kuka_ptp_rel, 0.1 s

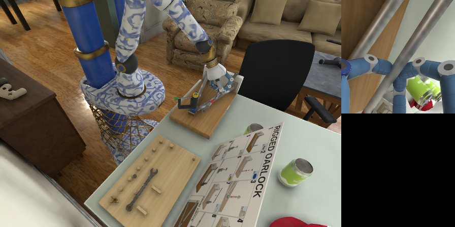R joints -10 13 16 124 -60 21 92, 529 152 860, 58 0 -82, 79 -23 56, 6, tips 0 -17 132, 8 5 130, -4 4 131. Torso joints 395. Base. Camera 606 -550 1407, -32 59 -74, 87 49 2

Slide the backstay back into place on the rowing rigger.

PTP_REL {A1 0.02, A2 -0.21, A3 0.79, A4 -1.06, A5 1.91, A6 2.81, A7 -2.63}
GRIP(0.0)
